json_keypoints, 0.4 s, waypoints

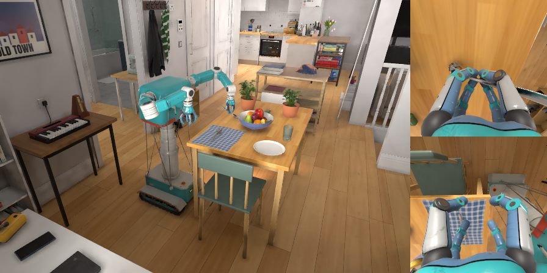R 372 -223 197, 0 0 -100, -73 68 0, 55, tips 0 -34 123, 34 0 123, 0 34 123, -34 0 123. L 395 406 55, 1 -1 -100, -60 -80 0, 6, tips 0 9 123, 10 0 124, 0 -10 123, -10 0 123. Base. Camera 1305 -1603 931, -45 77 -45, 87 50 -1
{"right": {"points": [371.7, -222.9, 316.7, 399.1, -248.7, 196.7, 344.3, -197.3, 196.6], "thumb": [0.0, -34.3, 123.2], "index": [34.2, 0.0, 123.0], "middle": [0.0, 34.2, 123.0], "ring": [-34.2, 0.0, 123.0]}, "left": {"points": [394.2, 407.3, 175.5, 387.3, 395.8, 55.5, 403.1, 416.8, 55.4], "thumb": [0.0, 9.4, 123.2], "index": [10.1, 0.0, 123.6], "middle": [0.0, -10.3, 123.4], "ring": [-10.1, 0.0, 123.3]}, "base": [0.0, 0.0, 0.000]}

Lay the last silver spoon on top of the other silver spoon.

{"right": {"points": [371.9, -222.7, 316.5, 399.4, -248.7, 196.5, 344.5, -197.1, 196.5], "index": [34.5, 0.0, 123.0], "middle": [0.0, 34.5, 123.0], "ring": [-34.5, 0.0, 123.0]}, "left": {"points": [399.0, 408.0, 144.7, 392.1, 396.6, 24.8, 407.6, 417.2, 24.7], "index": [9.9, 0.0, 122.7], "middle": [0.0, -9.8, 123.2], "ring": [-10.0, 0.0, 123.3]}}
